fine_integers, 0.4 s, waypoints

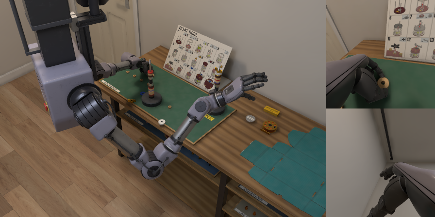R 684 -318 495, 92 -36 -18, 16 -9 98, 96, tips 15 -12 123, 26 105 124, 5 106 125, -16 106 122, -40 102 103. L 602 556 26, 36 -34 -87, -62 -78 6, 14, tips 15 -26 124, 22 -66 125, 5 -44 68, -11 -40 59, -27 -38 55. Base. Camera -134 -1170 1369, 32 68 -66, 90 -44 -1
68445,-31795,49516,15322,10226,8750,9600,1503,-1206,12306,2592,10545,12443,500,10635,12531,-1610,10621,12173,-3973,10204,10317,60233,55619,2573,26897,-9174,6822,1374,1491,-2601,12427,2214,-6579,12524,500,-4370,6752,-1146,-4016,5925,-2720,-3789,5467,0,0,0

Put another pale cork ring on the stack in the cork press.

68439,-31798,49513,15323,10225,8751,9600,1499,-1201,12307,2592,10539,12445,500,10631,12533,-1610,10615,12175,-3972,10200,10320,60081,55648,4400,26899,-9181,6825,48,1591,-3309,12255,2208,-5921,12344,500,-4369,6497,-1145,-4116,5868,-2718,-3839,5362,-3,-17,0
